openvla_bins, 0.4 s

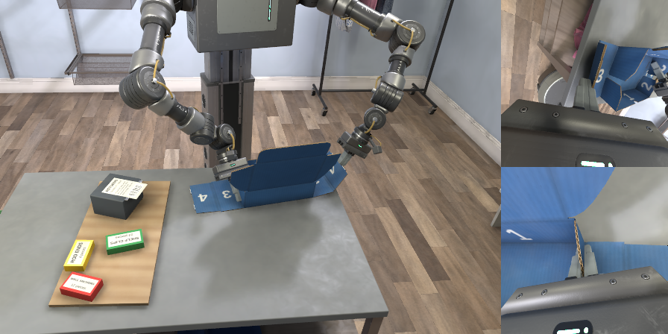R -34 99 1341, 31 95 -6, -88 26 -40, 2. L 309 1 1447, -52 79 32, -80 -33 -50, 0. Base. Camera 876, 4 -82 -57

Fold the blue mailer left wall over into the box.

128 128 128 128 128 128 1 117 149 139 132 129 131 0 128 128 128
